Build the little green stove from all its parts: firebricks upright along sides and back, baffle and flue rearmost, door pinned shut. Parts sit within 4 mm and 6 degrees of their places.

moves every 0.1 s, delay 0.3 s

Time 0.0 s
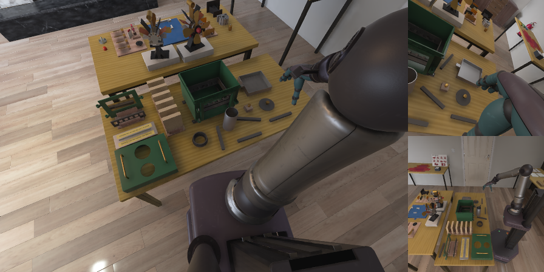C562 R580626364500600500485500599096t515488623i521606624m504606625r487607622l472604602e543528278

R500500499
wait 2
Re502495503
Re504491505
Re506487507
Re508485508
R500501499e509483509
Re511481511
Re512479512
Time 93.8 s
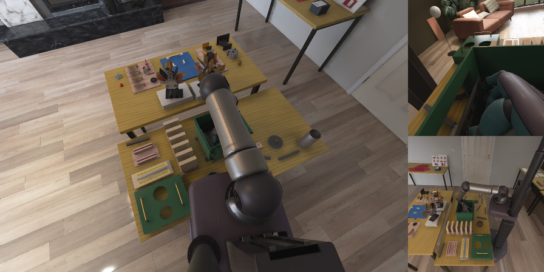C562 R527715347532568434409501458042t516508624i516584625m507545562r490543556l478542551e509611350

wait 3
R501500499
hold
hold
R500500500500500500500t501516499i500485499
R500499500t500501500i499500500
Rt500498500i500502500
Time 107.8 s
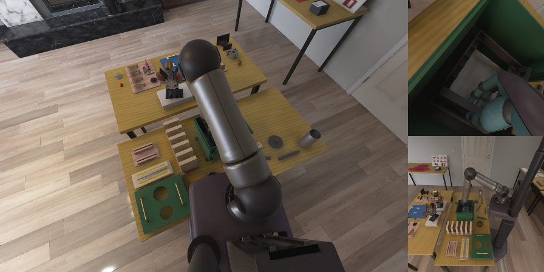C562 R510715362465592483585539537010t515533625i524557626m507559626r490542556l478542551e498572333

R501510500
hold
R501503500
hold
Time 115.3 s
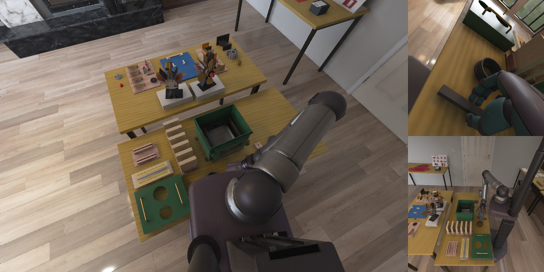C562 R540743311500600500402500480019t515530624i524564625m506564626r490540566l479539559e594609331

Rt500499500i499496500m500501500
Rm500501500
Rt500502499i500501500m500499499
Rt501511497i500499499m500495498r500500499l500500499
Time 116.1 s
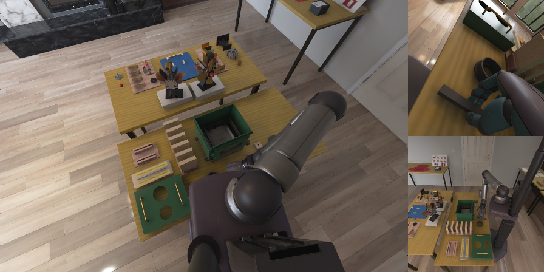C562 R540743311500600500402500480012t515533624i524560625m506560625r490540565l479539559e594609331

R499463499r500500497
R499448499r500500497l500500498e488447497
R499436499e483431494
R499429499r500501497l500500498e475423490
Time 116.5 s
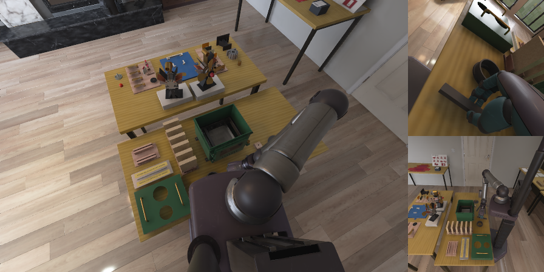C562 R540738311500600501402500480010t515535624i523560625m506559625r490540561l479540554e594604330

R499426499e468418486
R499425499e459416482
R499425501500499499500t501518494r499501499l500501499e450416476
R499426506500498498500e440418471
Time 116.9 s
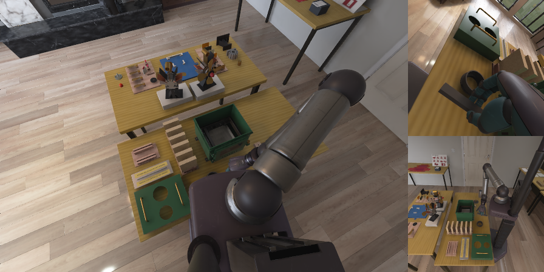C562 R540721311500600501402500480010t515535624i523560625m506559625r491540558l479540553e590588329

R499433519500497495500e432427471
R498441534501495493500t501518493r500502499l500501499e430439473
R498453550502494491500e435456480
R497463560502494490500e445472488
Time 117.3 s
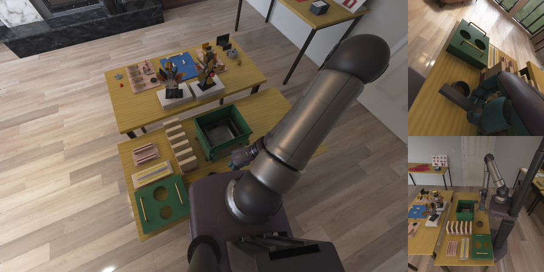C562 R540698312501600501402501479010t515535624i523560625m506559625r490541557l479541551e576561322

R498473567503494489500e454486497
R498481570503494489500e464496506
R498488572504493489500e465504515
R498494573504493490500e463512523
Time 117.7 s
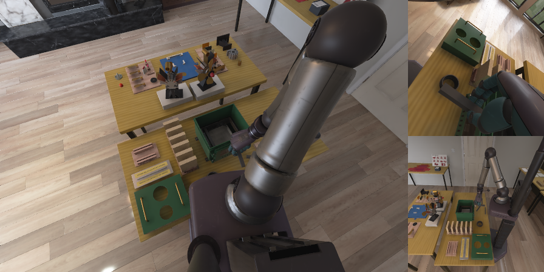C562 R540683327510599503404511473010t515535624i523560625m506560625r490543556l478542551e556545315

R498501573504493490500e459519530
R498508571504493490500e456526534
R498519565505493489500e457532537
R498530557505494490500e457539539
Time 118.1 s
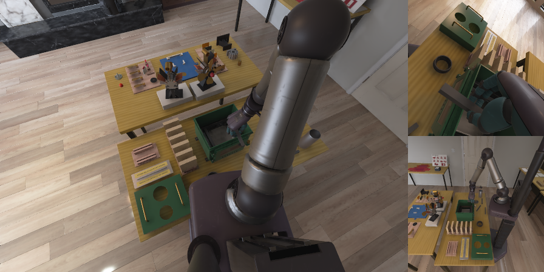C562 R540680350521597507408522467010t515535624i523560625m506560625r490543556l478542551e545545318

R498545540504495492500
R499557523503496494500t500517494m500489495
R500564509
R502565502
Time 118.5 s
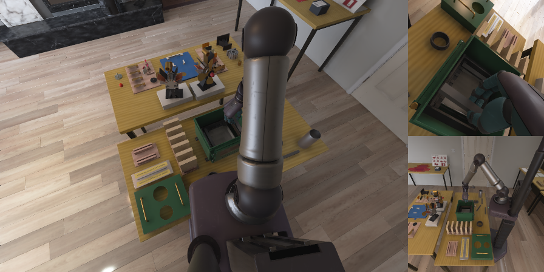C562 R540688372532594514414535462010t515535624i523560625m506560625r490543556l478542551e529557332

R501555499
R501543498
R500526498
hold
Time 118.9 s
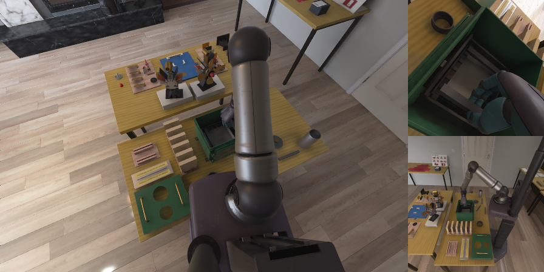C562 R540705375534593515416538460010t514535624i523560625m507560625r490543556l478542551e527568340

hold
hold
hold
hold
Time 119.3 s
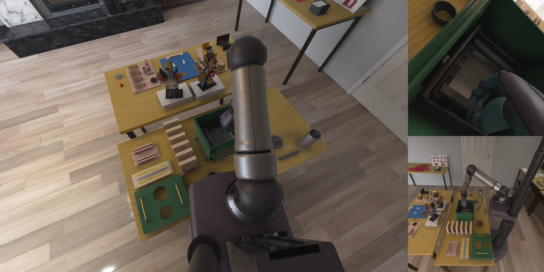C562 R539714375534593516416538460010t514535624i523560625m507560625r490543556l478542551e528577345

R501504499e505504502
R502509499500499500500
R502513499
R502513499
R501509499
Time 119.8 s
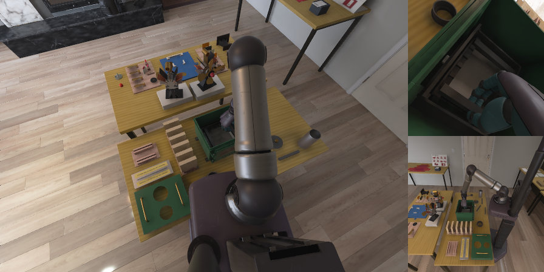C562 R540715375534593516416538460010t514535624i523560625m507560625r490543556l478542551e528577345

hold
hold
hold
hold
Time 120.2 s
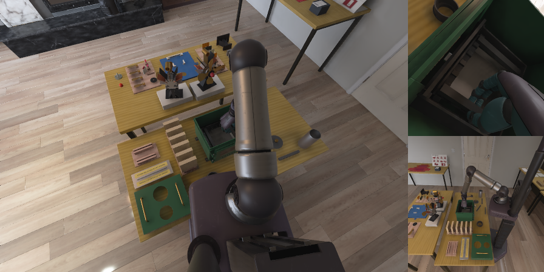C562 R540719374534593516417538460010t514535624i523560625m507560625r490543556l478542551e530580347

Rt500509498i500496499m499494498
Rt501500500i500499500m500499500
Rt500498500i500502500m500502500
R500497499t500497500i500504500m500503500
R500492499m500503499
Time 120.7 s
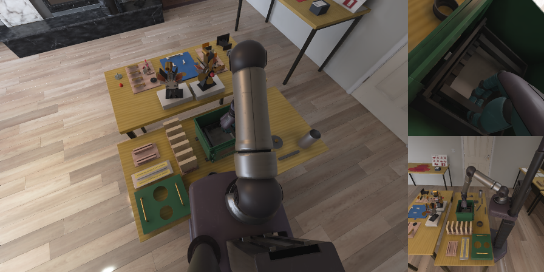C562 R540719375534593516417538460011t514534624i523560625m507560625r490543556l478542551e530581347

R500485499i500501500
R498474498r500499502l500499501
R496463497t500499500r500497503l500498505
R496450497r500498506l500499504
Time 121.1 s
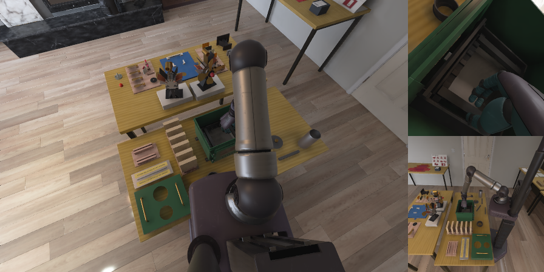C562 R540718374534593516417538460018t515531625i524564625m507563625r490543556l478542551e529579347

R497439497i500501500r500499504l501498504e491456472
R501433497499504501500m499500500l501499504e494453468
R503434494499509502500r500500502l501500504e499455467
R512445484498519504500r500500502e508460468
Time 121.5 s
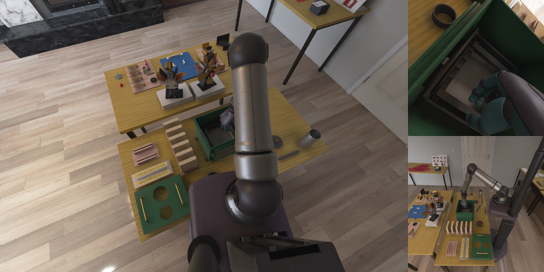C562 R539709374534593516417538460018t515530625i524563625m507564625r490540559l478540554e527572343

R520458471498529506500r500500502l500500502
R530474458498536508500r500500502
R536486449499540509500r500500502
R539498444500541510500r500500502
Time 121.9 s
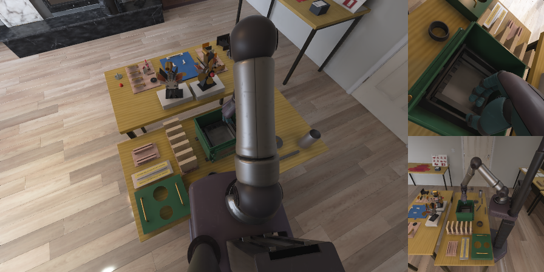C562 R540689373534593513413536466019t514530625i524564625m506564625r490540563l479539559e527558333

R541506441501540510500
R541514440502539509500
R541520441503538508500
R539527442503537508500e566512493
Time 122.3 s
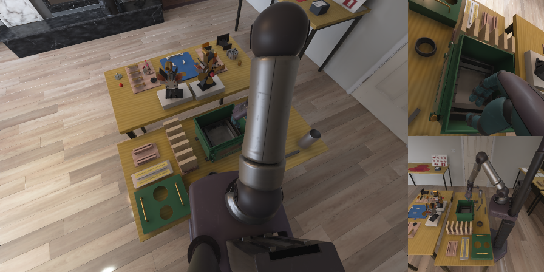C562 R549682359527596499404527503019t515530625i524564625m506564625r490540565l479539560e536550325

R538532444504536507500
R535538446504534507500
R533543449505533505500
R530549453505531505500
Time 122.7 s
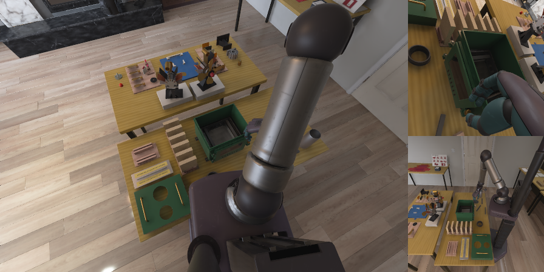C562 R562688340516598493411517543019t515530625i524564625m506564625r490540566l479539560e553550323

R527554458505529504500
R524560463505527503500
R519564469505524502500
R514566476505521501500
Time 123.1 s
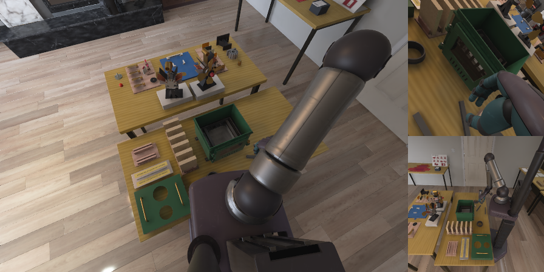C562 R572701325506600493431509572019t515530625i524564625m506564625r490540566l479539560e577561321

R510564483504517501500
R506554489503513501500
R503541493502509500500
R500525497
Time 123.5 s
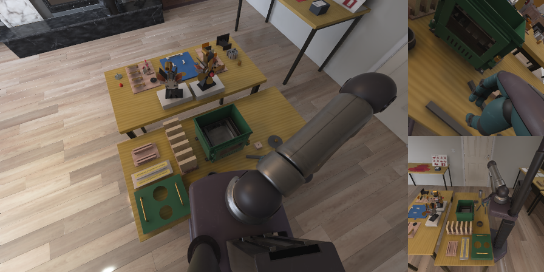C562 R578720315501600497453503588019t515530625i524564625m506564625r490540566l479539560e598584318

hold
hold
R499501499
hold
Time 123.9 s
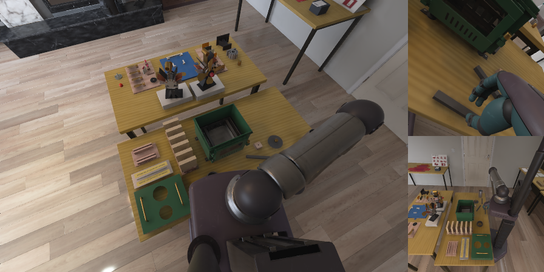C562 R580735312500600500464500593019t515530625i524564625m506564625r490540566l479539560e606601315

hold
R500506500
R499512500500500501500
R499518500
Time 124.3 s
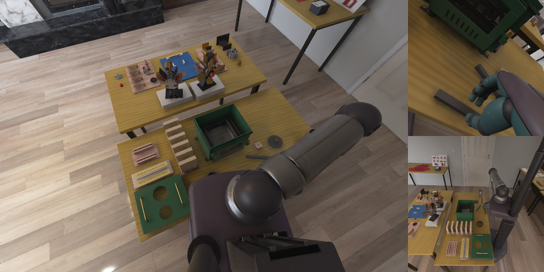C562 R580736312500600500465500594019t515530625i524564625m506564625r490540566l479539560e607603315

R499518500
R499513499
R500507499
hold
